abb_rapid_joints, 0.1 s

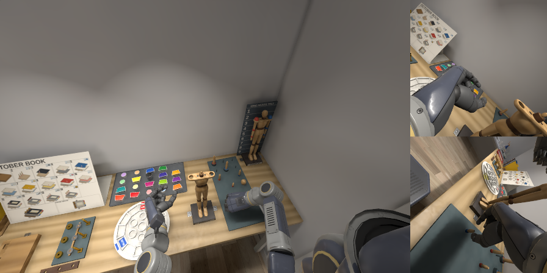R joints 17 2 7 80 41 -84 -127, 400 -212 865, 34 1 -94, -2 100 0, 13, tips 15 27 125, 15 66 125, 7 44 74, -10 40 66, -22 39 60. L joints 10 -29 -33 111 -72 -22 138, 429 50 1077, 72 -61 -34, -65 -76 0, 17, tips 15 -24 124, 15 -69 126, 6 -43 75, -10 -40 66, -22 -39 60. Torso joints 768. Base. Camera 113 -18 1634, 71 -16 -69, -21 -98 0
T_ROB_R: MoveAbsJ [16.9,1.7,7.1,80.2,41.4,-84.4,-127.2], vmax, fine, tool0;
T_ROB_R: g_MoveTo 12.7;
T_ROB_R: Set_thumb [15.0,27.3,124.8];
T_ROB_R: Set_index [15.1,66.4,125.3];
T_ROB_R: Set_middle [6.7,43.6,73.8];
T_ROB_R: Set_ring [-9.5,39.9,66.2];
T_ROB_R: Set_little [-21.6,38.7,59.8];
T_ROB_L: MoveAbsJ [9.6,-29.4,-32.8,111.3,-72.2,-22.3,137.7], vmax, fine, tool0;
T_ROB_L: g_MoveTo 16.8;
T_ROB_L: Set_thumb [15.1,-24.4,124.3];
T_ROB_L: Set_index [15.4,-69.0,125.6];
T_ROB_L: Set_middle [6.4,-43.4,74.7];
T_ROB_L: Set_ring [-9.7,-40.5,66.3];
T_ROB_L: Set_little [-21.6,-39.0,59.8];
Set_torso [767.7];
Set_base [0.0,0.0,0.0];

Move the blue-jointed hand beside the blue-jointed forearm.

T_ROB_R: MoveAbsJ [16.7,2.6,6.9,77.5,41.5,-82.7,-128.1], vmax, fine, tool0;
T_ROB_R: g_MoveTo 11.3;
T_ROB_R: Set_thumb [15.0,28.3,124.8];
T_ROB_R: Set_index [15.1,65.4,125.3];
T_ROB_R: Set_middle [6.6,43.4,73.8];
T_ROB_R: Set_ring [-9.6,40.7,65.5];
T_ROB_R: Set_little [-21.2,39.2,59.5];
T_ROB_L: g_MoveTo 17.0;
T_ROB_L: Set_thumb [15.2,-24.4,124.3];
T_ROB_L: Set_index [15.3,-69.3,125.7];
T_ROB_L: Set_middle [6.4,-43.4,74.8];
T_ROB_L: Set_ring [-9.8,-40.5,66.4];
T_ROB_L: Set_little [-21.5,-39.0,59.9];
Set_base [-0.2,0.0,0.0];
